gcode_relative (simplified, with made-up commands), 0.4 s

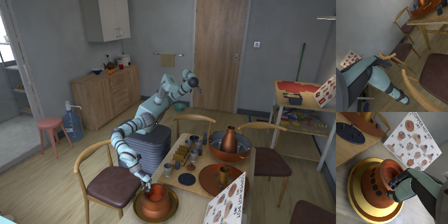R 432 -732 832, 0 -1 -100, 98 -20 0, 4, tips 10 31 103, 18 47 105, 2 49 106. L 350 444 976, 0 1 -100, -100 9 0, 81, tips 13 10 103, 18 -89 104, 3 -90 105. Base. Camera 876 -1447 1658, -36 83 -42, 92 39 -1

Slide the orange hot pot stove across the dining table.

T1 G91 G1 X-7.8 Y23.0 Z0.6 A0.2 B-0.1 C-6.4 S0.0
T2 G91 G1 X-0.4 Y0.4 Z-0.1
